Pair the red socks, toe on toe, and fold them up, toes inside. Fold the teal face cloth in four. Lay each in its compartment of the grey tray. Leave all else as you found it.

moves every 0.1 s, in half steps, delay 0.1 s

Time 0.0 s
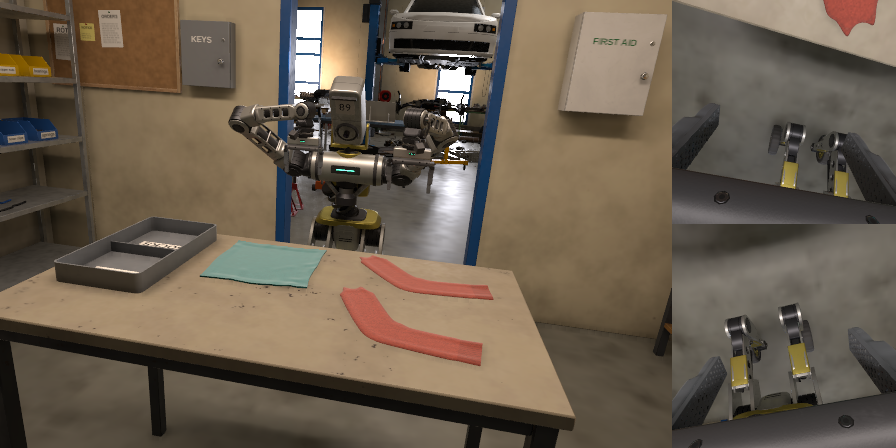C517 R470581664500600500401500516110e409540699 L556578601500600500401500516110e592539662

hold
B501500503
B504500511
B509500522
B513500532
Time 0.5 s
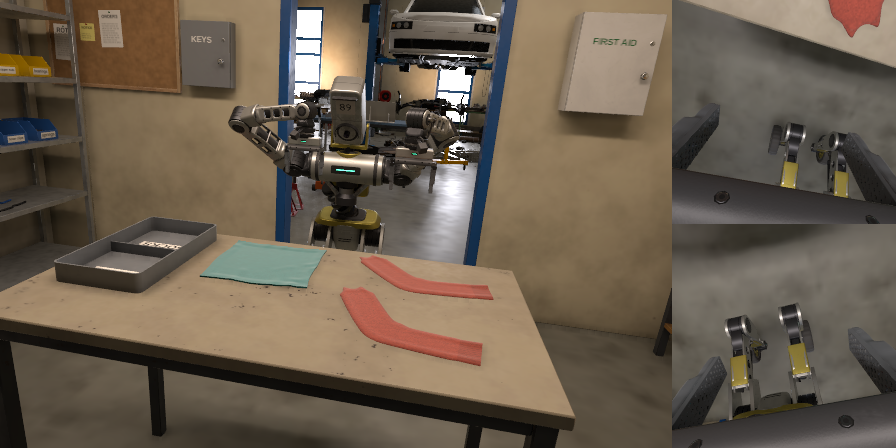C517 R472581662500600500401500514110e409540697 L559578601500600500401500514110e593539662

L503502500 B517501542
R501500498 B521501551
L503500500 B524501559
B526502565
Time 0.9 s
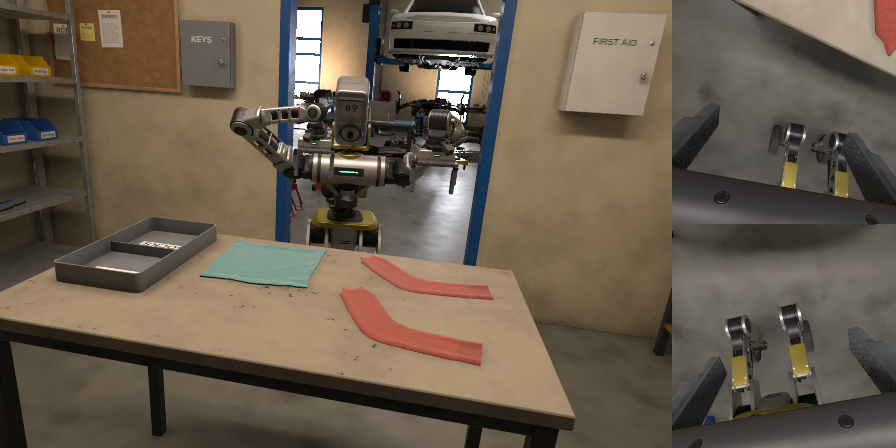C517 R482581648500600500400500500110e414540677 L577578601500600500400500500110e601539666

B528502570
B529502574
B530502576
R502500501 L502500501 B530502577
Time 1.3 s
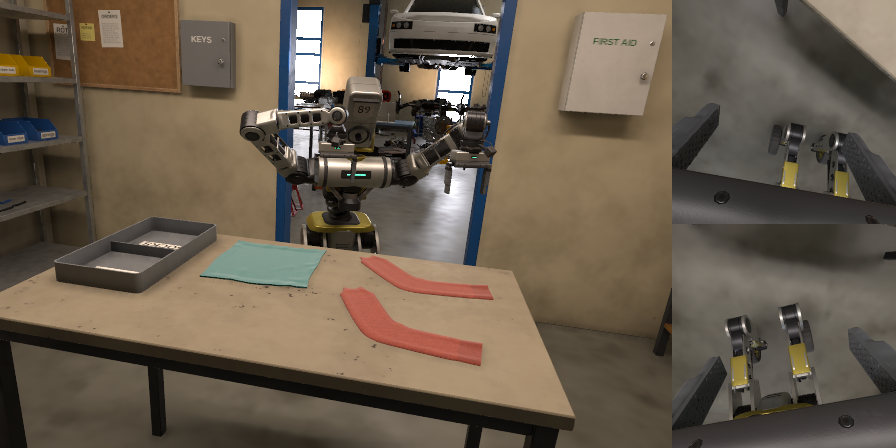C517 R501581631500600500402500478110e429540644 L604578605500600500402500478110e614539674

B530502576
B530502574
B528502570
B526502565
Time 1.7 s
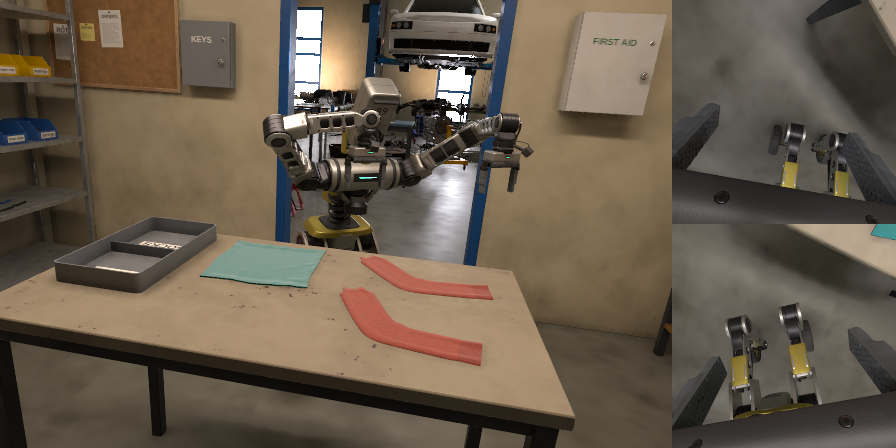C517 R526581617500600500410500456110e452540613 L632578616500600500410500456110e625539685

B523501558
L498500499 B520501550
B516501541
B512501532
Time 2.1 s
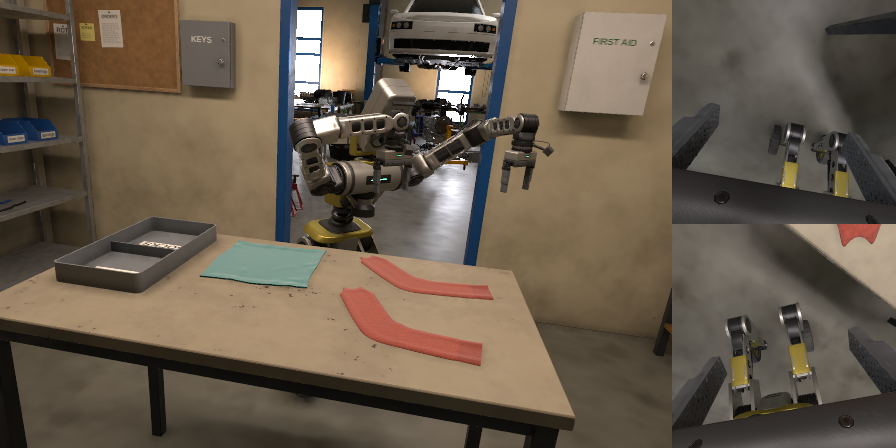C517 R546581611500600500419500441110e475540594 L650578628500600500419500442110e632539696

R497500500 B508500522
L498498499 B504500511
B505500499
L498500499 B513500486
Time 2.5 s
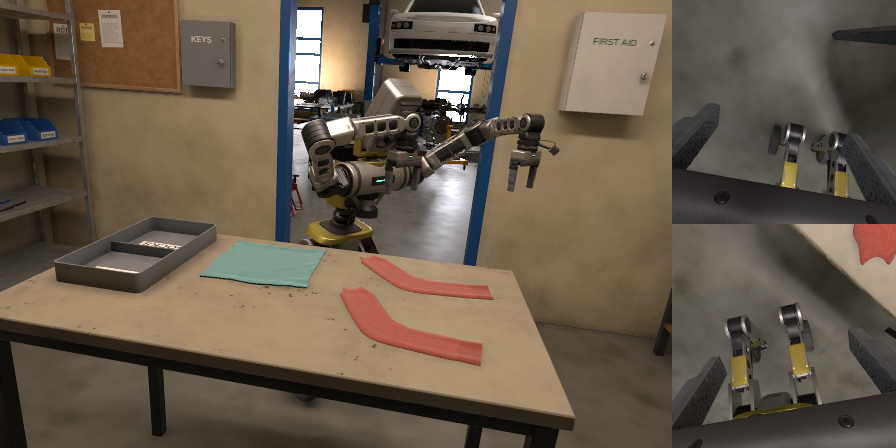C517 R552581610500600500422500437110e485540587 L656578633500600500422500437110e634539700

B526499474
R501502496 B539498464
L501502496 B549498455
B556498447
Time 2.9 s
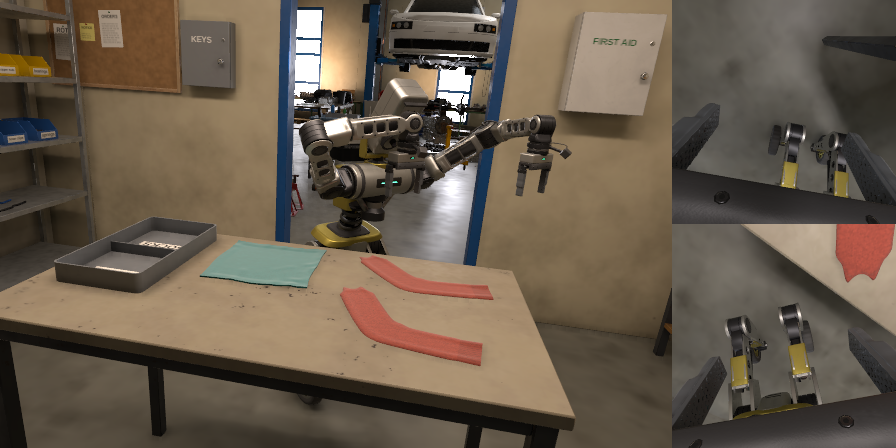C517 R552581598500600500417500444110e483540582 L657578611500600500417500444110e640539684

R498500499 B560497442
L498500499 B562496441
B560497443
L498500499 B555497447
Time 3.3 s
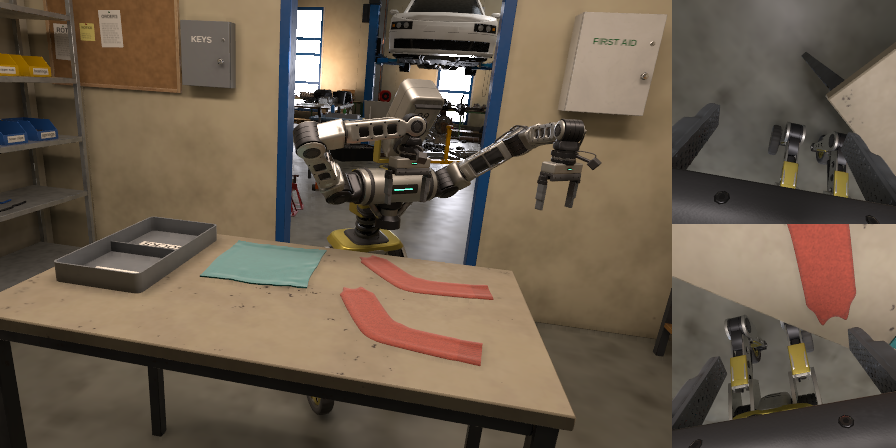C517 R550581572500600500408500460110e480540570 L656578566500600500408500460110e652539642

B547498454
L499498502 B538498463
B527499474
B514500487
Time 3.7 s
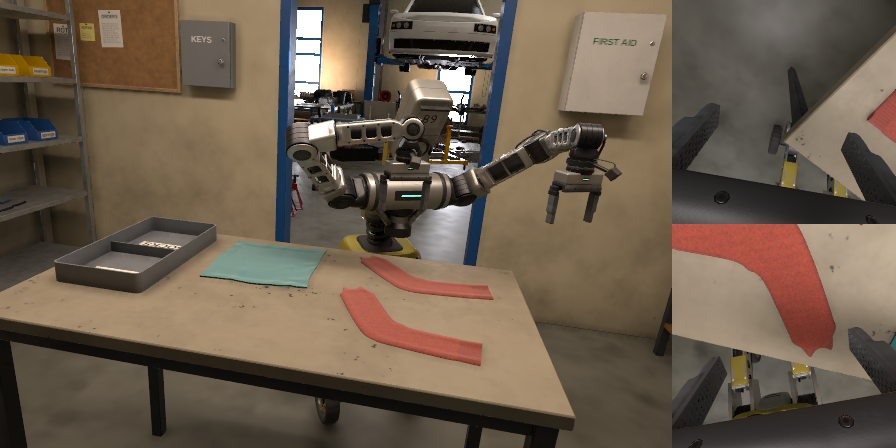C517 R545582554500600500404500472110e475540560 L649579534500600500404500472110e656539607

R502498501 L502498504 B503500493
B499500488
B500500476
R498502499 B502500462
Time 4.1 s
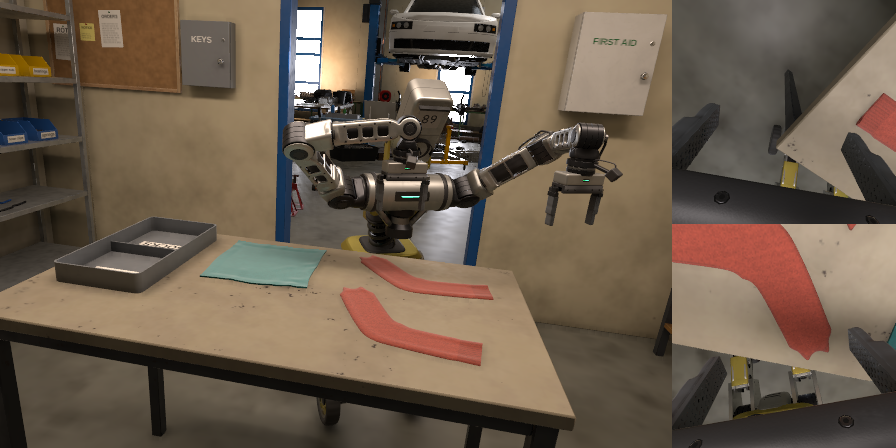C517 R543581553500600500403500476110e473540559 L646578529500600500403500476110e656539600

L498502499 B503500450
B503500441
R499500502 L498500499 B502500434
L498500499 B502500429
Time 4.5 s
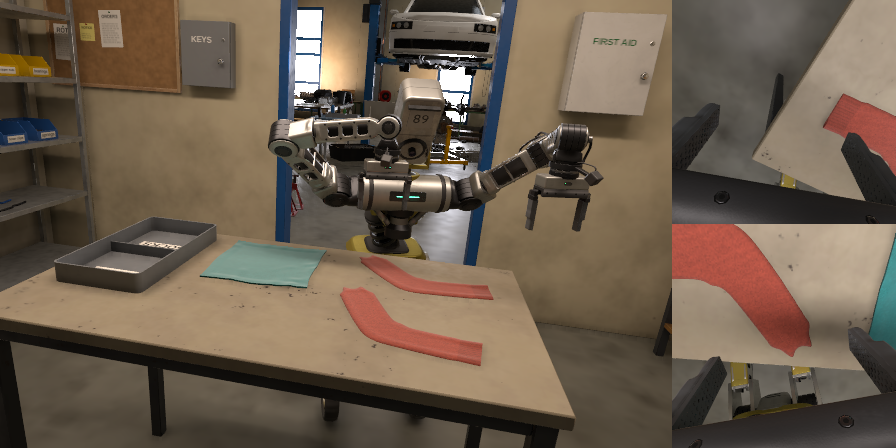C517 R529581554500600500400500492110e463540571 L627578514500600500400500492110e649539584

B503500427
B503500427
L500500500 B503500429
B502500434
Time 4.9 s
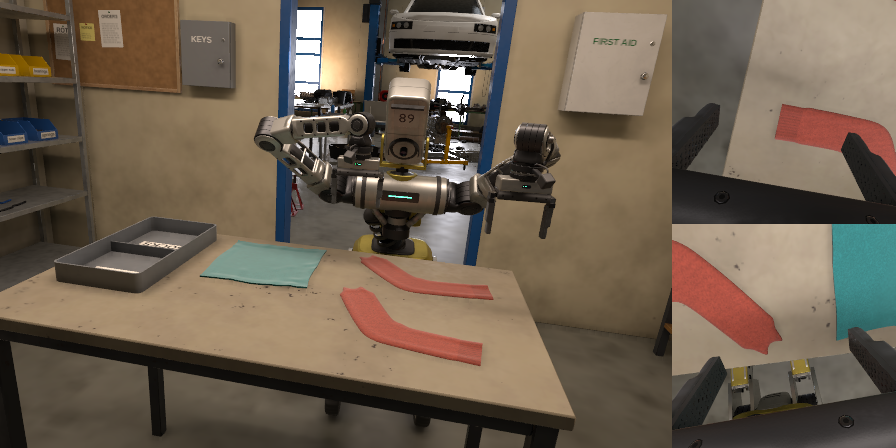C517 R511581561500600500401500515110e450540592 L598579500500600500401500515110e635539563

B502500441
B502500451
B501500462
R501500498 L503500500 B501500474
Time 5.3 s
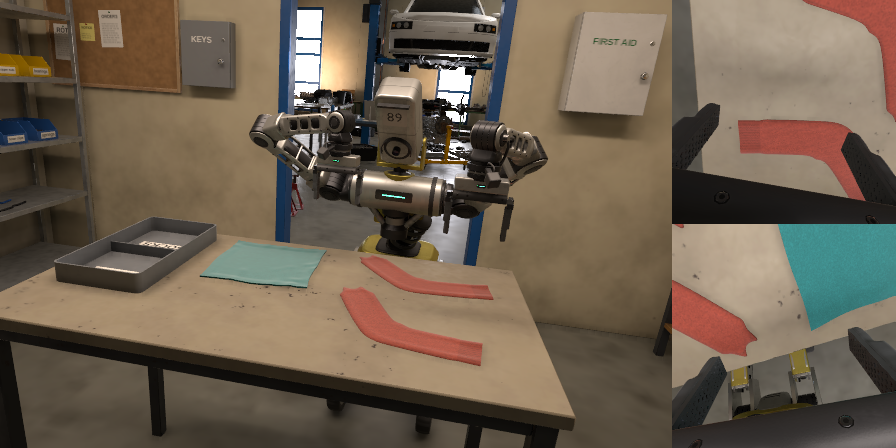C517 R499581569500600500405500531110e444540611 L574578494500600500405500531110e620539549

B501500486
L503500500
hold
hold
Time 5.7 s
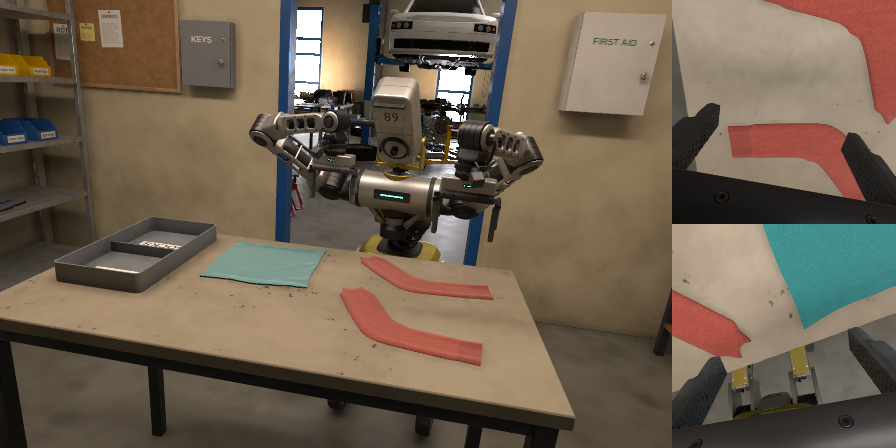C517 R497581570500600500406500535110e443540617 L569578493500600500406500535110e616539545

hold
R500502497500502500491 L500502497500500500490
R507512482500510500500 L501514486497500500500
R513526462500520500475 L502528468495500503480
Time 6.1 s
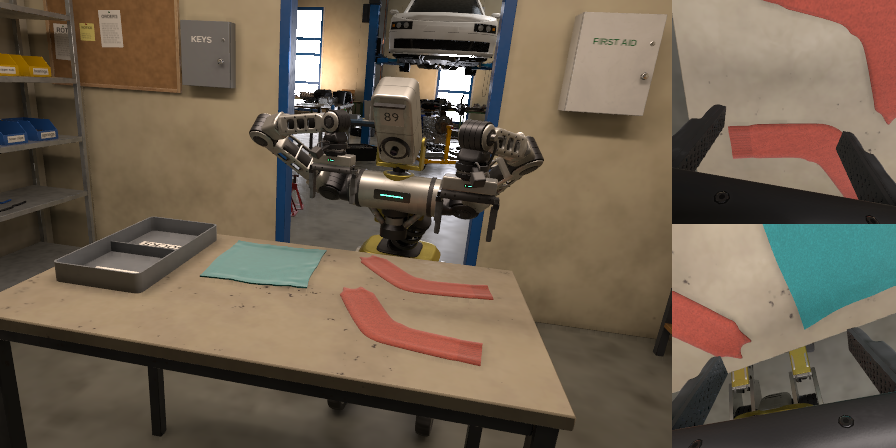C517 R497582570500600500407500536100e443540616 L569579492500600500406500535100e616539545

R519540441498532499500 L505544450492500507500
R524548426498540499481 L506554438489500507477
R527556416500546497500e539502442 L507562428487500507500
R529560410498550499486 L506566423487500507481
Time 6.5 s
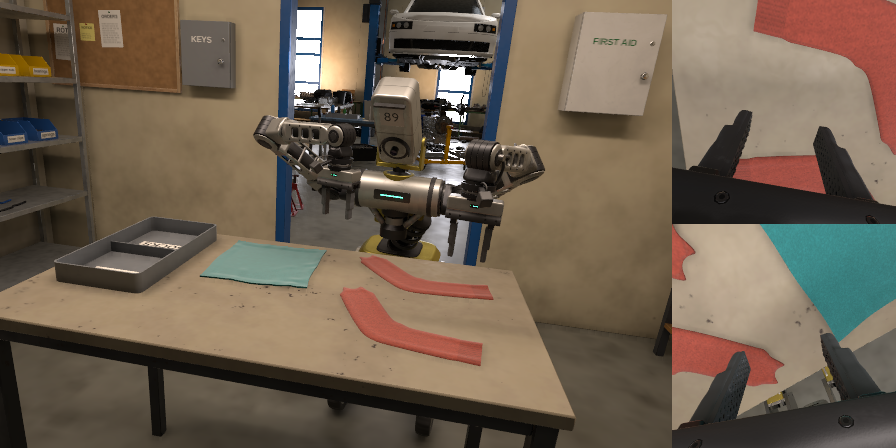C517 R502591556501600500419501559064e448541607 L570589481496600493406498535057e616544542

R529560407496550499500 L507568421487500507500
R530560409497550497493 L506568423484500507496
R528558415497548497500 L507562428484500507500
R526554421497544500500 L506556435487500507500
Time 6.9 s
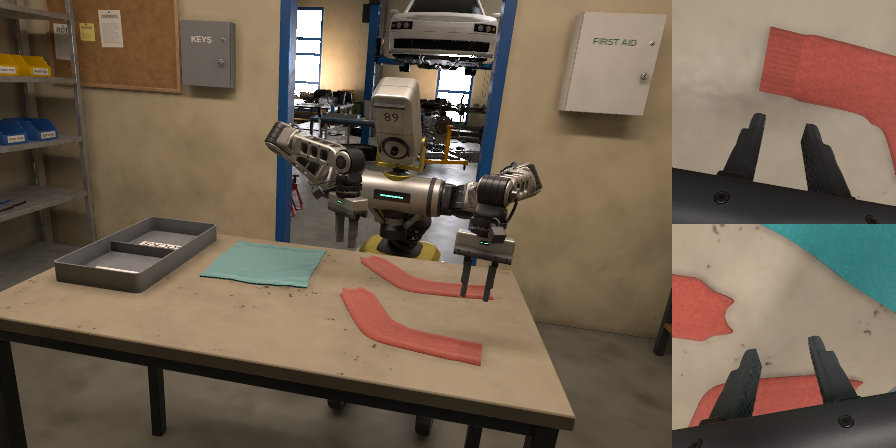C517 R508605536501600499447502585043e459544593 L572604464490598483406497535033e614554536

R521546430497538500500 L503546446491500505500
R518536443497532497500e542518464 L502538453492500504500
R514526457497524497500 L502528466492500504500
R510518472497516500500 L500520477495500503500
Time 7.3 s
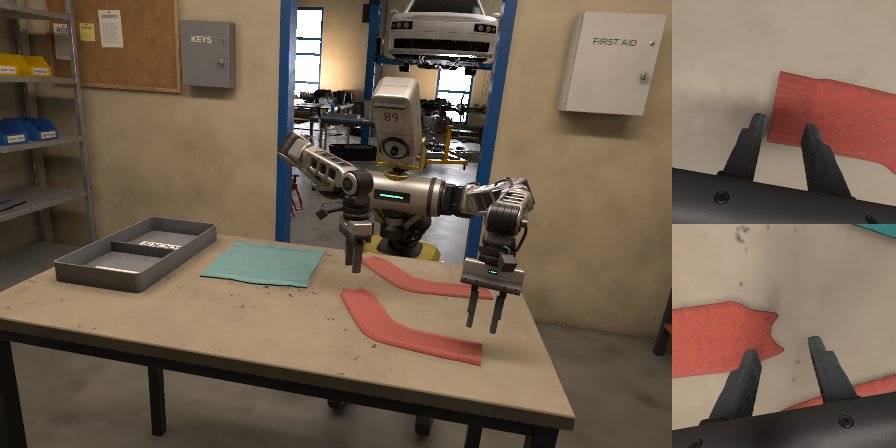C517 R513614522501600497472503596043e469549582 L573614452486596476407496535033e610563532

R504510485499508502500 L502512488
L501504496
R501500498
R500500500498500499500
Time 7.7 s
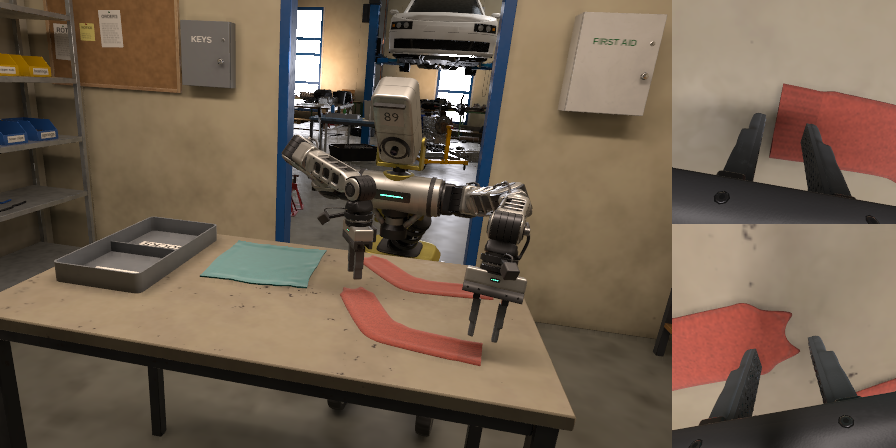C517 R514616519501600497478503597043e473551580 L573616450485596474407495535033e608566531

R500500500
hold
R500502500 L500502500
R500518500 L499516502
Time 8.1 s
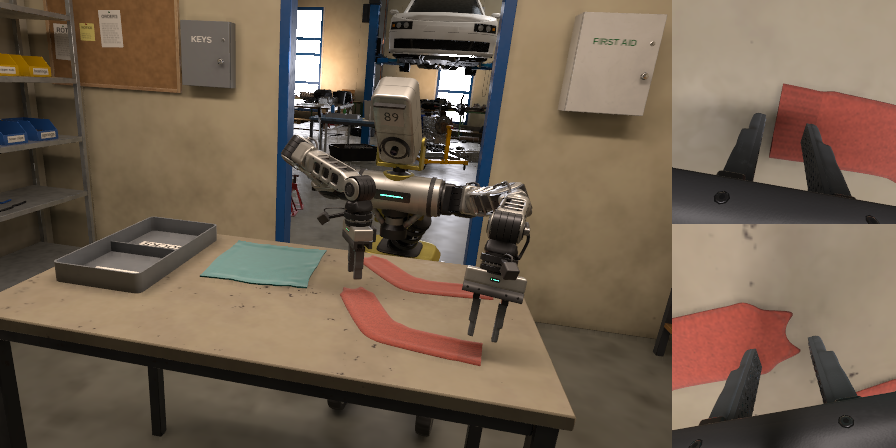C517 R514616519501600496478504597043e472551580 L573616450485596474407495535033e608566531

R500534500 L499530502
R500538500 L500534500
R500534500 L499532502
R500526500 L499526502e501504498
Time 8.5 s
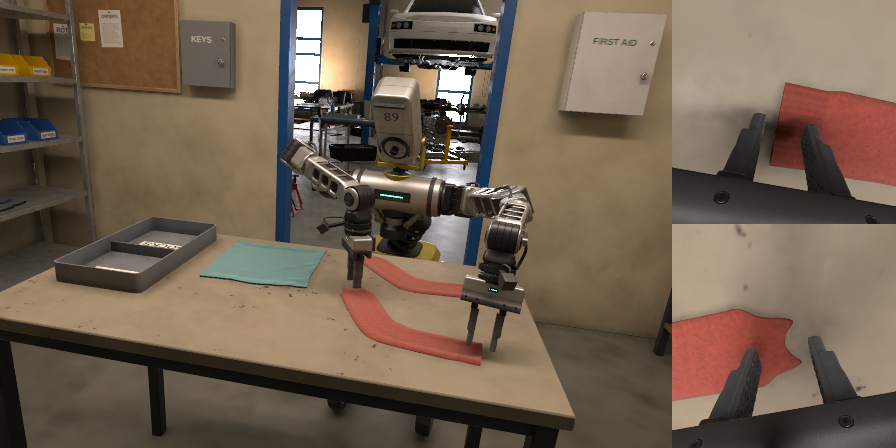C517 R514623519501600496478504597043e472553579 L573622450485596474406495535033e609568530

R501516498 L499516502
R500508500 L500506500
L500504500500498500500
hold
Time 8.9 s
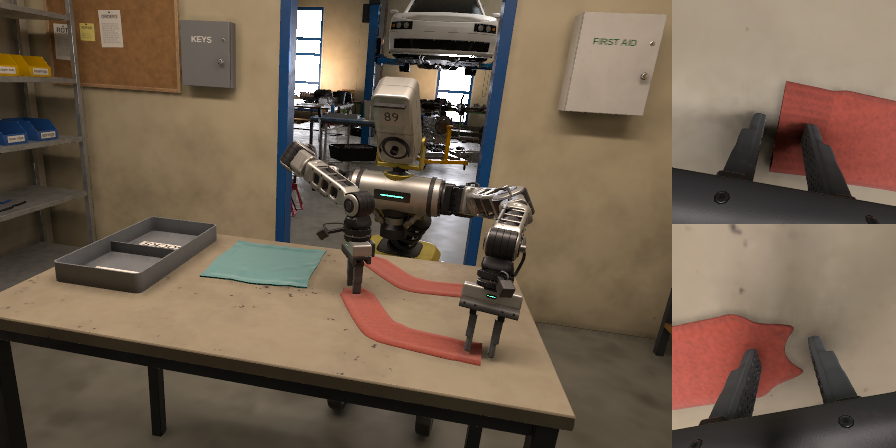C517 R514626519501600496478504597043e472555578 L573625450485595474406495535034e610568530

hold
R501504496 L497506500
R502504491500500500495 L496506502502500501496
R502504488497500500500 L492508504
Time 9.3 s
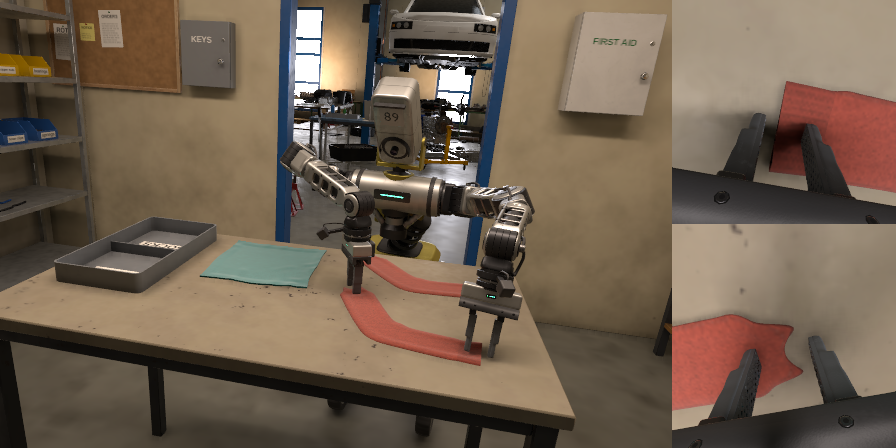C517 R514626518501600496478504597043e472555578 L573625450485595474406495534031e610568530

R502504491497500500491 L493508502502502504494
R502506488496500499500 L490508502
R502506488494500498489 L492508504502500504490
R503506487494500498500 L489508504503500505500
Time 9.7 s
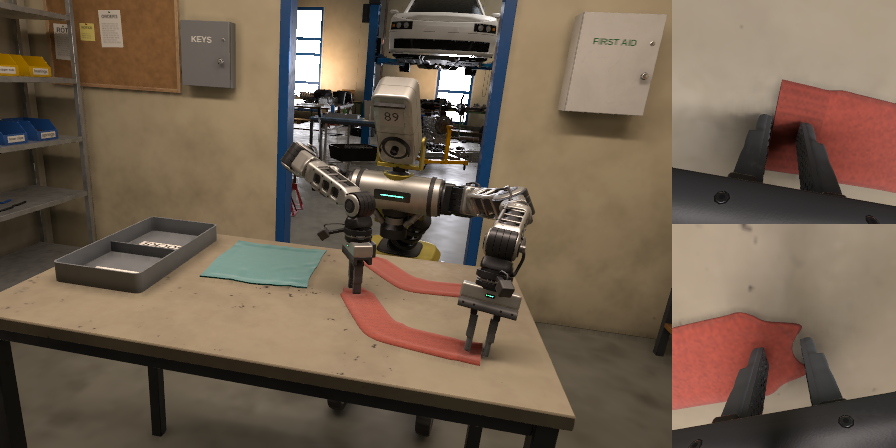C517 R514626517501600493478507597019e473555577 L571625451483595474407492535014e610569530

R503506487496500499490 L493508502503500503493
R503506484496500499490 L492508501502500501493
R500506490498500499495 L493510502500500500495
R501506493500500500495
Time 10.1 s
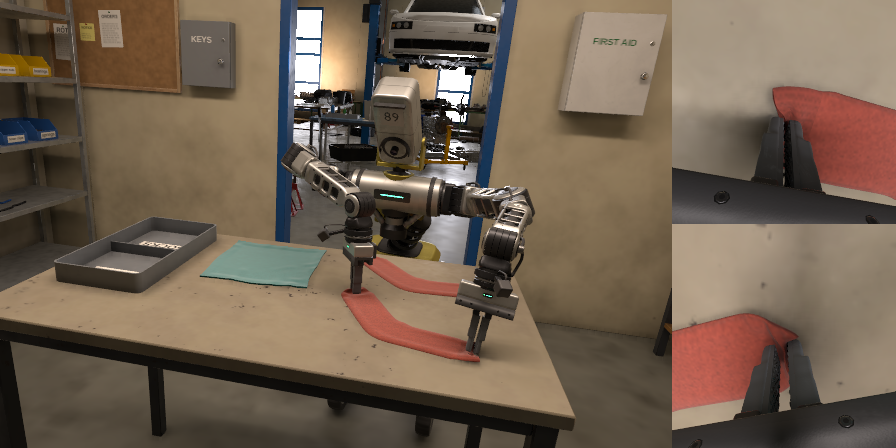C517 R515626514502599490478510597009e473556577 L570625451481595475407490534003e610569530

hold
hold
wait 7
R499486504503498500500 L501486508504498498500
R500462510503494500500 L503458515507496495500
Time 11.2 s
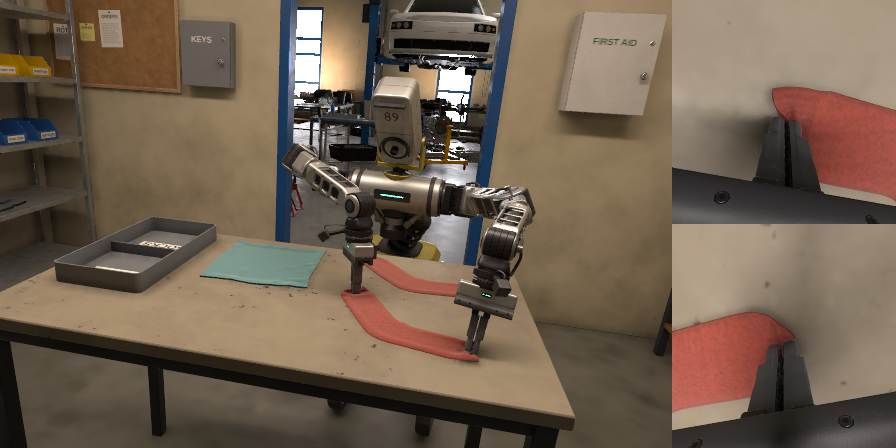C517 R515626514502599490478510597002e473556577 L569625451481595475407490534002e611569530

R500432516502492501500 L505426522508494493500
R499416520503492503500 L506408531511492493500e487452513
R498412522504492501500 L508406538511492493500e490448515
R497414529504490501500 L510410544511492493500e498450519
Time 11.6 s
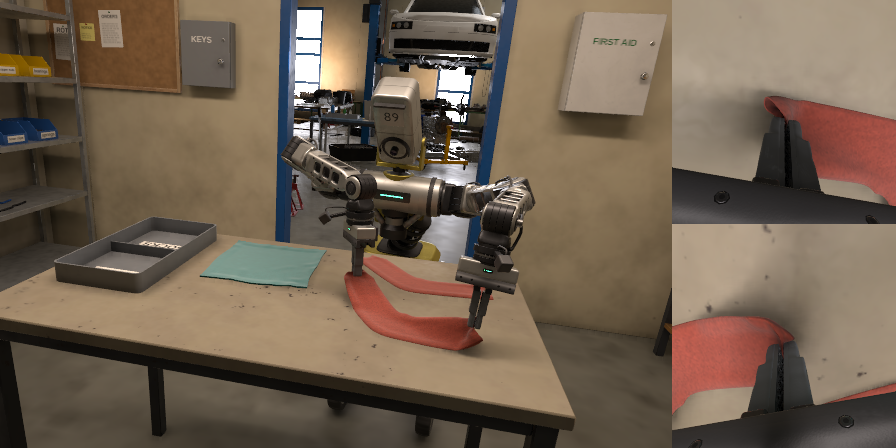C517 R515612517502600492473508596002e472550580 L570611456486597480405492530002e610561532

R498424547504488501500e492458532 L515430564512490492500e528456520
R498438566506488502500 L519452585515490491500e555466524
R496464581506488502500 L522476597513490493500e571472530
R497488590504490501500 L523494601513490493500e573478534
